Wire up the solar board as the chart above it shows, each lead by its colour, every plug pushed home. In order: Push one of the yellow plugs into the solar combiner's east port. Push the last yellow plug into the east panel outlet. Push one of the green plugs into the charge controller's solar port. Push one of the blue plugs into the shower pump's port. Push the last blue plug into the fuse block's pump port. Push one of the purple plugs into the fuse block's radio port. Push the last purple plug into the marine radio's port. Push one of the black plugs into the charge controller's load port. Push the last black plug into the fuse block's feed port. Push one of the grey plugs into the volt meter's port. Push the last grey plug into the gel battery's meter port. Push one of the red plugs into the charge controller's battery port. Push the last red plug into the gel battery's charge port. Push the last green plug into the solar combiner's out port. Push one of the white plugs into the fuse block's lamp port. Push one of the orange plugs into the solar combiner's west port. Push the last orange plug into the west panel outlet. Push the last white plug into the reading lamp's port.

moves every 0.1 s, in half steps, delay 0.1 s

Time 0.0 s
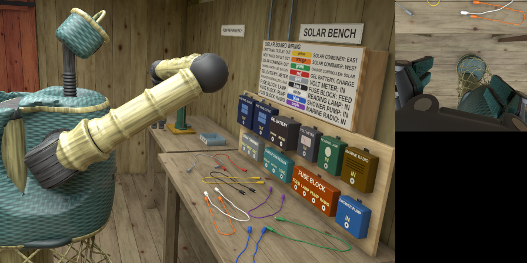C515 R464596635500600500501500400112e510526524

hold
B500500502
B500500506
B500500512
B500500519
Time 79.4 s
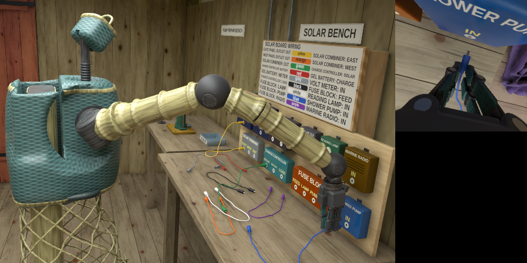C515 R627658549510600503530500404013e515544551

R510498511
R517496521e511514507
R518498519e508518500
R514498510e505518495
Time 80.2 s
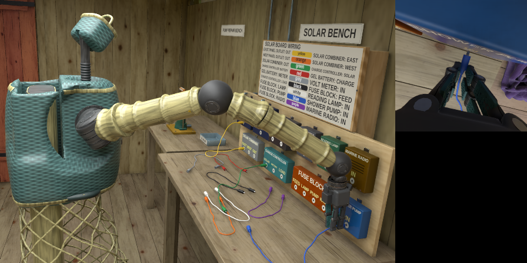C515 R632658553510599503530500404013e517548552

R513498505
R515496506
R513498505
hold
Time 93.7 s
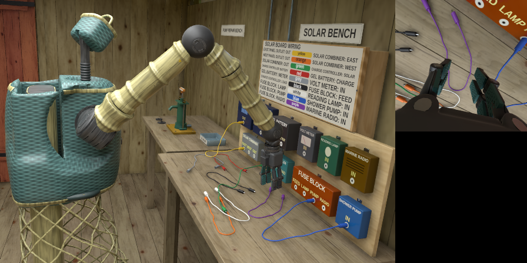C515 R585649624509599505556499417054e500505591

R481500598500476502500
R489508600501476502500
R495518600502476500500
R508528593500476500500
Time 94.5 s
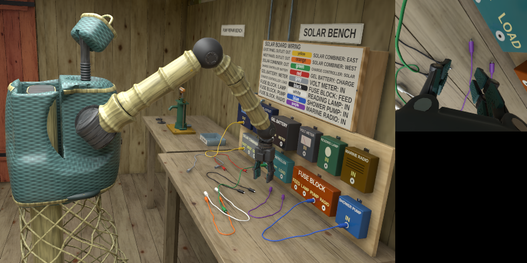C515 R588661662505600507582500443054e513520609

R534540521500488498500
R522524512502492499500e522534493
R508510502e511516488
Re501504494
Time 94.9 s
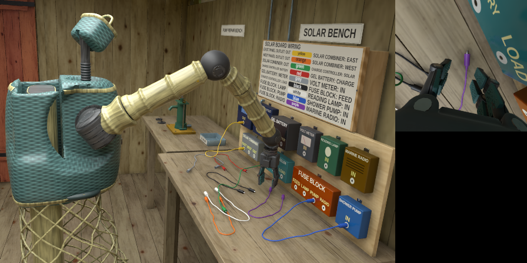C515 R593667665504600508586500449054e518527610

hold
hold
hold
hold
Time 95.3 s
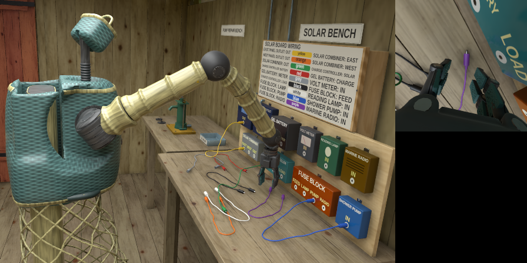C515 R593667665505600508586500448054e518528609

hold
hold
R508514500500498500480
R516530500
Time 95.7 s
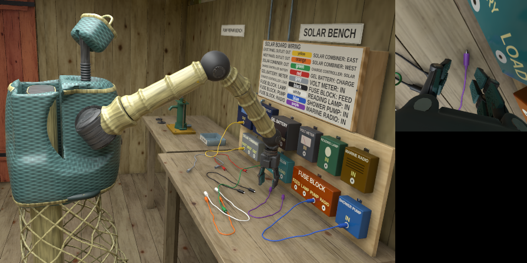C515 R593667665505600508586500449053e518528609

R512538501500498500500
R504534501
R498522501
R498510501
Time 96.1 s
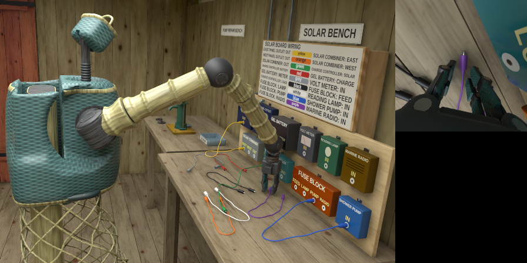C515 R596675664504600508586500450034e521534610

hold
hold
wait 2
R500502500500500500466
hold
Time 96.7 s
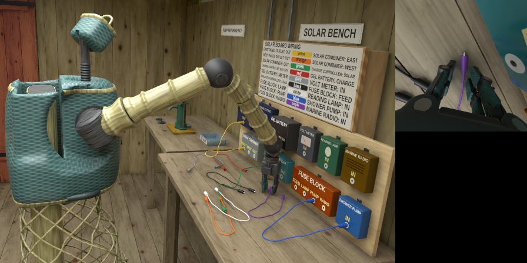C515 R596676665505600508586500450034e521534610

hold
hold
hold
hold
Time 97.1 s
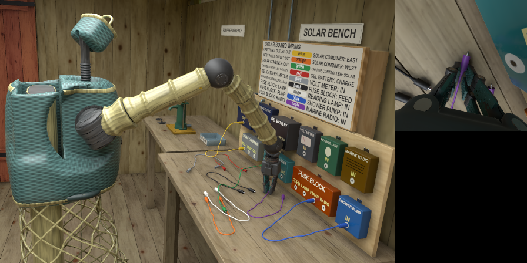C515 R596676665505600508586500450013e522534610

R492488498500498500500
R481464493500492500500
R470436488500478500500
R459418481500460500500
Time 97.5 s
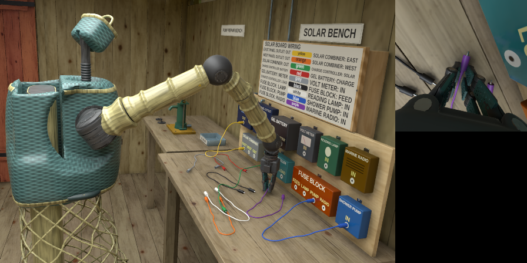C515 R593671664504600508589500454013e520531608

R457410475500446500500
R456410468500442502500e472468390
R457408464500440502500e472480382
R459410459500440502500
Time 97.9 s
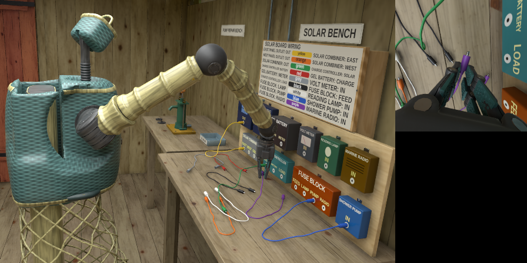C515 R583651658501600510600500493013e513521590

R458412454500440502500
R458414452500440502500
R460414447500438502500
R464418439500438502500
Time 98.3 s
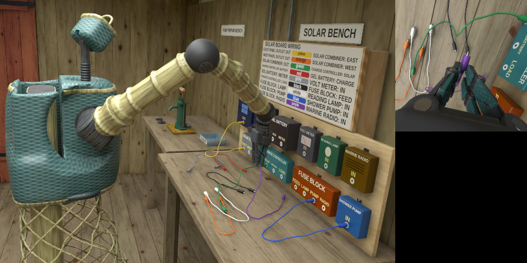C515 R573629646496600509590500544013e502516563

R465422435500440502500
R465422433498440500500
R466424432498438500500
R466422432500438502500
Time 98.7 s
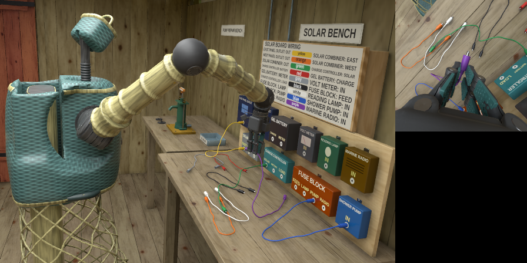C515 R567615633493600507566499576013e495517548

R466426430499440504500
R468426430498440501500
R468424432498440501500
R466424432498440501500
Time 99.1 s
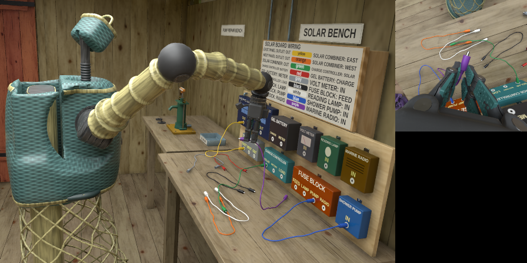C515 R559598618491600503525500597013e485520530

R466426430498440501500
R466426430498440501500
R466424430498438501500
R466426432500440502500
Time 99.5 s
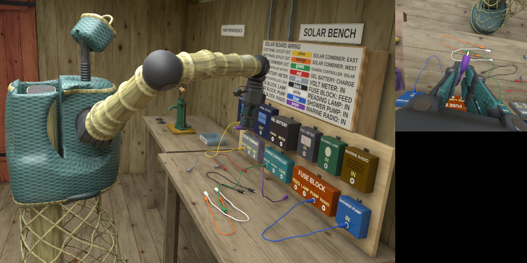C515 R552582602490600498479500598013e476525517

R468424432500440502500
R469426428498440501500
R475442444498452501500
R488474474498478501500
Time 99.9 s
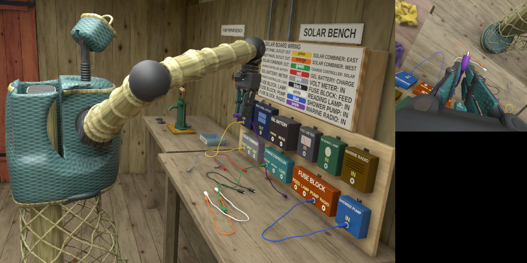C515 R545565587492600494439500579013e468532507

R499494498
R501500504
hold
hold
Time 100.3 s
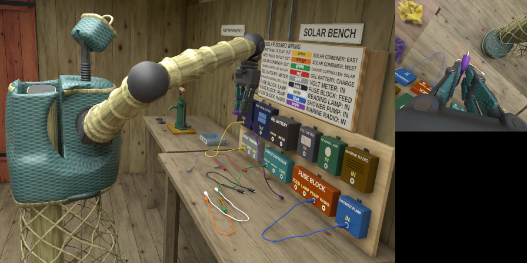C515 R544564586492599493435500576013e467533505

hold
R499494496500494500500
R490474465500474500500
R486460433500452500500
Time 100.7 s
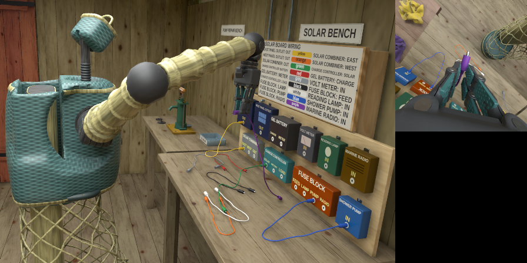C515 R544563584492599492431500573013e467533505

R503492424500442500500
R528540439498440500500
R548574467498438501500
R552588490498440501500
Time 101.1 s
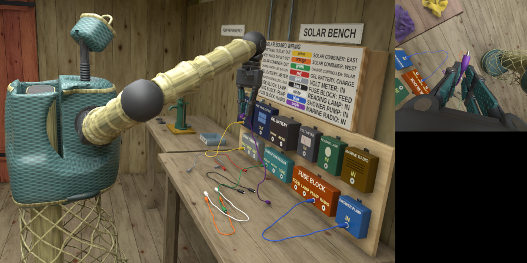C515 R547565569496599491407500536013e465544498

R548592504498440500500
R547594510499440498500
R549592510500440498500
R551594511500440498500
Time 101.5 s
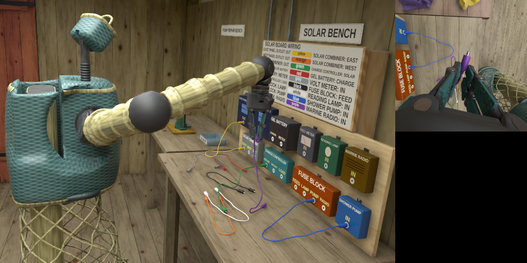C515 R558585570500599488400499491013e470552497

R551594511500440498500
R550594513500438498500
R550592513500438498500
R550592513500440498500
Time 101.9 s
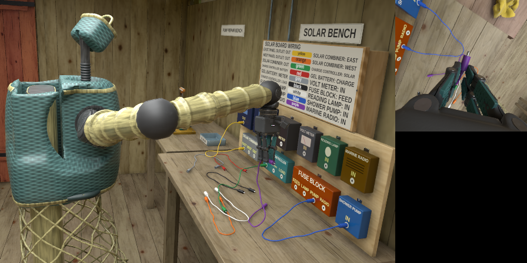C515 R569606572505599490415498447013e475556499

R553594511502440499500
R553592511502440499500
R557590512500438498500
R560588515500438498500
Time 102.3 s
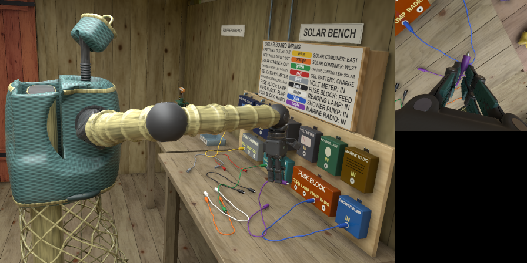C515 R581627574508600494447499415013e481559502

R564584518500440498500
R567578519501440496500
R575570521501440496500
R579566524500440498500
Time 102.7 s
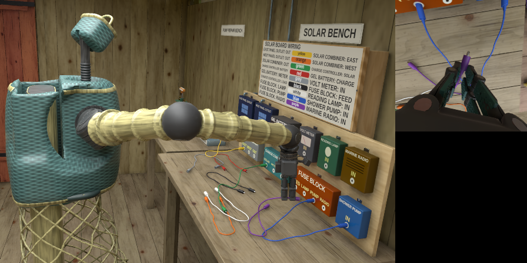C515 R596645577510600498491499400013e492560510

R578556526500446498500
R575544523501456496500
R561530520501472496500
R546518516
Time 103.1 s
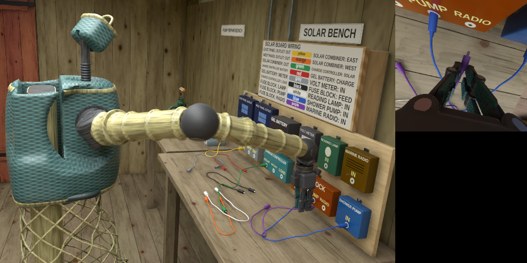C515 R613657582510599503528500404013e505563523

R526508513
hold
hold
hold
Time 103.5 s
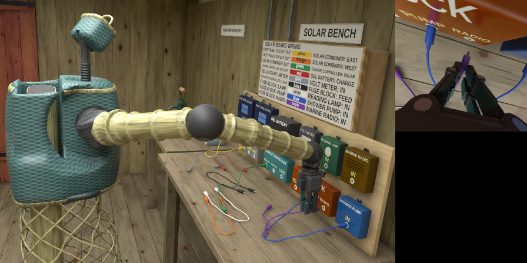C515 R617659584511599503530500405013e509565528

hold
hold
hold
hold
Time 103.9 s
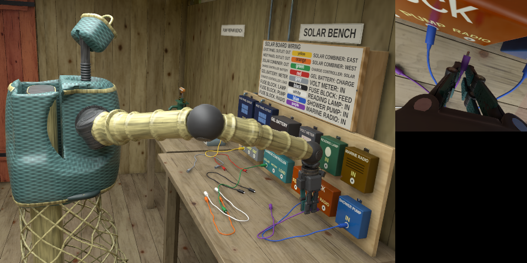C515 R617659584511599503530500405013e509565528

hold
hold
R508498508
R516498517
R518498517
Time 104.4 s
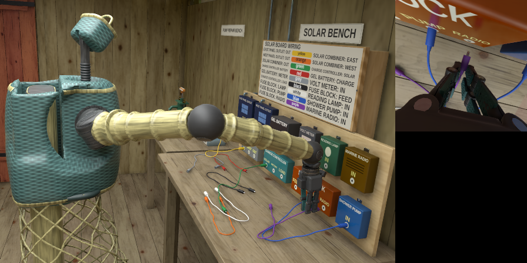C515 R619659585510599503530500405013e511565531

R516496510
R511496505
R510498502
R509500504
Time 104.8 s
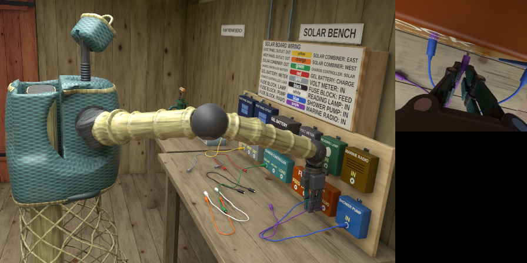C515 R622658586510599503530500405013e513565533

R511500505
R515498506
R517498504
hold
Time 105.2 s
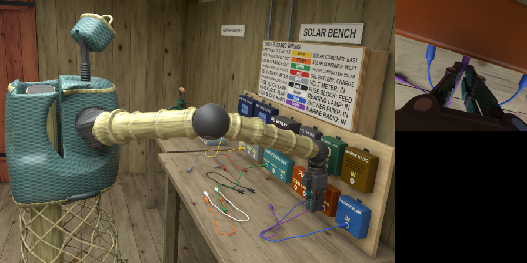C515 R624658587510599503530500405013e514565536

hold
R512498503
R514498503
hold
hold
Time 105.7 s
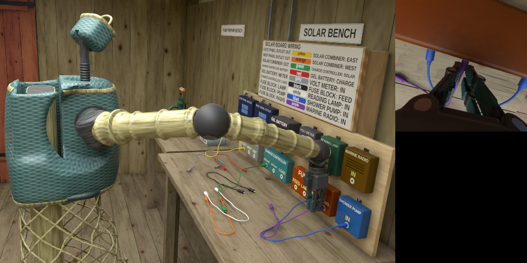C515 R624658587509600503531500405013e515566537

R508498502
R502498500
R500498500
R498498501
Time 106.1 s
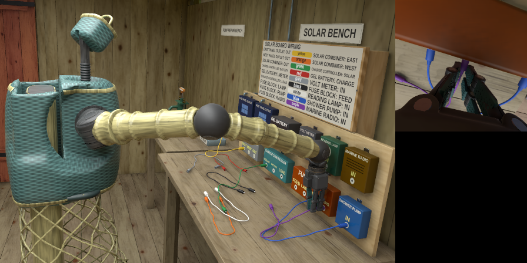C515 R624658587510599503530500405013e515565536

hold
R498498500
hold
hold
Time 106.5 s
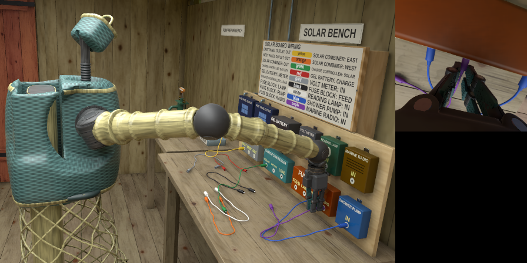C515 R624659587510599503530500405013e514565535

R498496500500502500540
hold
hold
hold
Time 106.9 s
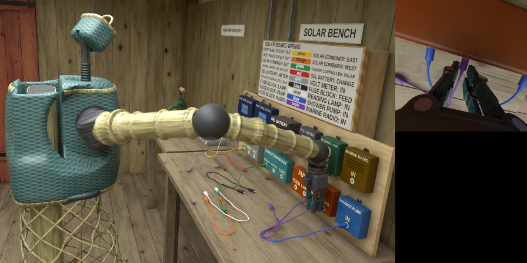C515 R624658587510599503529500404042e514565535

R499500504
hold
R482494498
R449482489
